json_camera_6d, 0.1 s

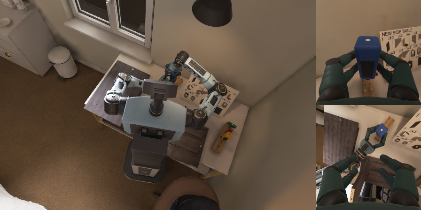R 99 -236 1479, -23 25 94, 96 22 17, 50, tips 18 -33 131, 19 33 131, -19 33 131, -19 -34 131. L 127 -237 1703, 73 -43 54, 63 73 -27, 34, tips 19 24 130, 19 -26 131, -19 -27 131, -19 24 131. Base. Camera 2448, 8 -40 -91
{"right": {"position": [0.099, -0.236, 1.479], "rotation": [0.161, -0.944, 0.288, 0.961, 0.217, 0.172], "gripper": 0.050, "thumb": [0.018, -0.033, 0.131], "index": [0.019, 0.033, 0.131], "middle": [-0.019, 0.033, 0.131], "ring": [-0.019, -0.034, 0.131]}, "left": {"position": [0.127, -0.237, 1.703], "rotation": [0.275, -0.533, -0.800, 0.630, 0.729, -0.268], "gripper": 0.034, "thumb": [0.019, 0.024, 0.130], "index": [0.019, -0.026, 0.131], "middle": [-0.019, -0.027, 0.131], "ring": [-0.019, 0.024, 0.131]}, "base": [0.000, 0.000, 0.000]}

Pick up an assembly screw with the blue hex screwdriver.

{"right": {"position": [0.099, -0.236, 1.479], "rotation": [0.161, -0.944, 0.288, 0.961, 0.216, 0.171], "gripper": 0.050, "thumb": [0.018, -0.033, 0.131], "index": [0.019, 0.034, 0.131], "middle": [-0.019, 0.033, 0.131], "ring": [-0.019, -0.033, 0.131]}, "left": {"position": [0.124, -0.227, 1.725], "rotation": [0.278, -0.533, -0.799, 0.632, 0.728, -0.266], "gripper": 0.019, "thumb": [0.019, -0.013, 0.110], "index": [0.019, 0.028, 0.086], "middle": [-0.019, 0.028, 0.086], "ring": [-0.019, -0.029, 0.089]}, "base": [0.000, 0.000, 0.000]}
